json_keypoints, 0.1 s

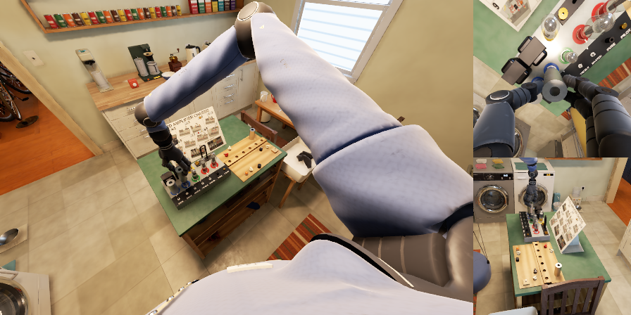R 708 131 1038, -2 -4 -100, -44 -90 4, 31, tips 0 -26 176, 15 28 178, -15 27 178. Base. Head -17 49. Camera 149 -9 1720, 62 -20 -76, -29 -96 1
{"arm": {"points": [709.6, 135.6, 1157.5, 719.0, 153.9, 1036.6, 696.5, 108.4, 1038.6], "thumb": [0.0, -25.7, 175.8], "index": [15.2, 28.1, 177.7], "middle": [-15.2, 27.0, 177.7]}, "base": [0.0, 0.0, 0.000], "head": [-0.294, 0.847]}

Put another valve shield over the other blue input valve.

{"arm": {"points": [709.2, 134.9, 1137.9, 715.7, 146.7, 1017.3, 699.7, 114.3, 1018.6], "thumb": [0.0, 3.6, 163.7], "index": [15.2, 2.3, 168.7], "middle": [-15.2, 2.9, 169.0]}}
